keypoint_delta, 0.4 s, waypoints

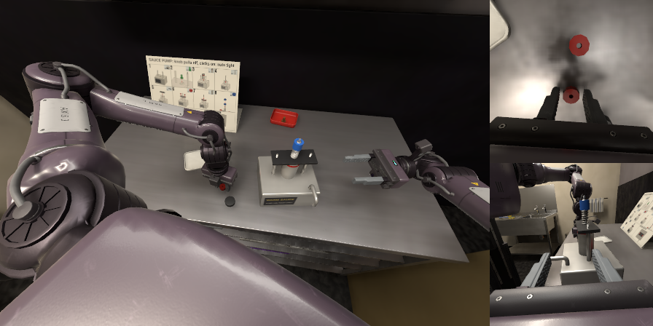R 314 426 287, -100 3 -2, -2 0 100, 64. L -86 592 323, 0 100 0, 93 0 -36, 36. Base. Camera 607, 0 81 59, 100 0 0

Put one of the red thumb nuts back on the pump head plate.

R500500500500500500500500500 L500500500481500508519500493 B500500500
